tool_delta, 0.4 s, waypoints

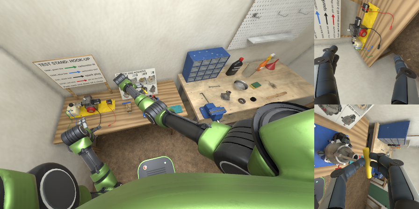R -123 689 578, 65 58 48, 47 -81 35, 7, tips 0 -11 144, 12 13 146, -12 14 146. L -457 686 235, -46 65 61, 39 76 -51, 126, tips 0 75 145, 12 -74 147, -12 -74 147. Base. Head -12 58. Camera 1834, 0 85 53, 100 0 0

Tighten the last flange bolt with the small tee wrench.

R500500500500500500515t500490500i500508500m500507500 L500500500 B500500500
